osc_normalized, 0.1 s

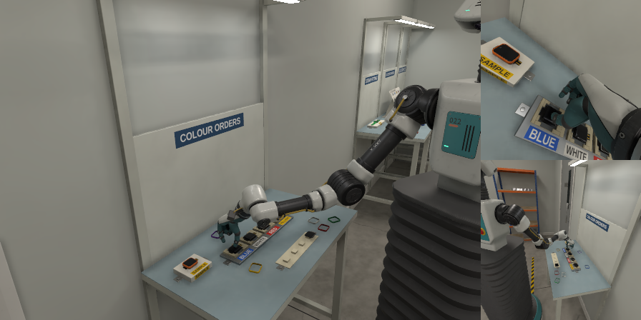R 542 -447 40, 1 1 -100, 50 -87 -1, 23, tips 15 20 124, 15 73 126, 6 43 74, -10 40 66, -21 39 59. Base. Camera 887 488 694, -37 -87 -33, -91 41 -4

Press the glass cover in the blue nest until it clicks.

[0.007, -0.001, 0.026, 0.000, 0.000, 0.000, 0.55, 0.000, 0.000, 0.000, 0.000, 0.000, 0.000, 0.000, 0.000, 0.000, 0.000, 0.000, 0.000, 0.000, 0.000, 0.000, 0.000, 0.000, 0.000]
